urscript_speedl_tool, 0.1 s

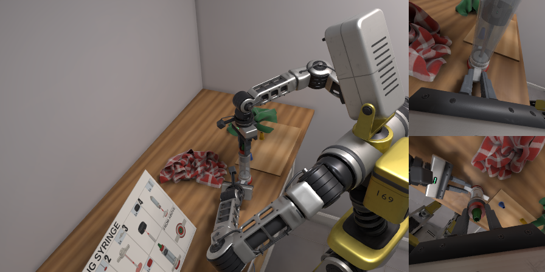R 86 865 1004, 1 100 0, -40 0 92, 35. L 72 1011 958, 24 53 81, 96 0 -29, 17. Base. Camera 1036, -5 62 78, 100 8 0

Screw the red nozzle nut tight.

speedl(in_tool([0.003, 0.003, 0.001, 0.01, 0.00, 2.09]), a=5) # right
rq_move(193) # right
speedl(in_tool([0.000, 0.000, 0.000, 0.00, 0.00, 0.00]), a=5) # left
rq_move(255) # left
set_base([0.000, 0.000, 0.00])
